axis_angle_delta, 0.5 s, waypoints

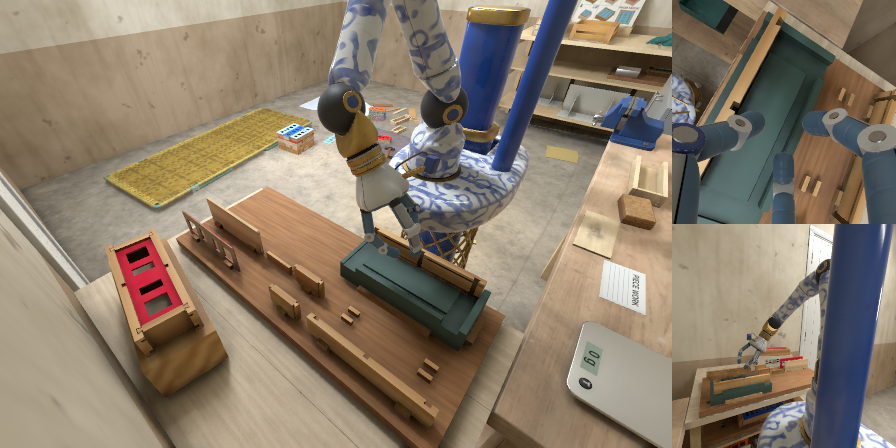R 448 143 157, -1 58 -81, 100 1 0, 34, tips 0 -25 146, 21 13 146, -22 12 146. Base. Camera 824 308 544, -57 -50 -65, -65 76 -1

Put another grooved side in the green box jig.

position: 16.4 0.2 -4.0; rotation: 0.98 0.01 -0.22 3.9; thumb: 0.0 0.0 0.0; index: 0.0 0.0 0.0; middle: 0.0 0.0 0.0
base: 0.0 0.0 0.0
